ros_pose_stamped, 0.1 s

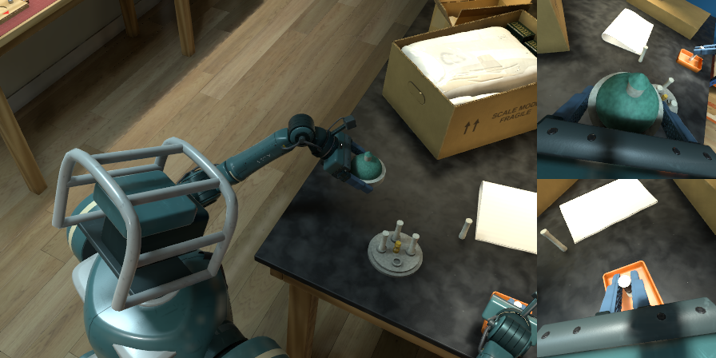R 669 -383 66, 76 19 -62, 24 -97 0, 15. L 639 57 158, 55 -58 -59, -72 -69 1, 98. Base. Camera -120 -484 1141, 42 52 -75, 77 -64 0
right_pose: {position: {x: 0.6687, y: -0.3832, z: 0.0657}, orientation: {x: -0.894, y: -0.110, z: -0.432, w: 0.054}}
right_gripper: {position: 0.0149}
left_pose: {position: {x: 0.6393, y: 0.0568, z: 0.1579}, orientation: {x: 0.821, y: -0.350, z: 0.413, w: 0.180}}
left_gripper: {position: 0.0976}
base: {forward: 0.0000, left: 0.0000, turn_left: 0.000}

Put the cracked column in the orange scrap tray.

right_pose: {position: {x: 0.6687, y: -0.3832, z: 0.0557}, orientation: {x: -0.893, y: -0.110, z: -0.432, w: 0.054}}
right_gripper: {position: 0.0077}
left_pose: {position: {x: 0.6391, y: 0.0569, z: 0.1585}, orientation: {x: 0.821, y: -0.350, z: 0.414, w: 0.180}}
left_gripper: {position: 0.0878}
base: {forward: 0.0000, left: -0.0001, turn_left: 0.000}
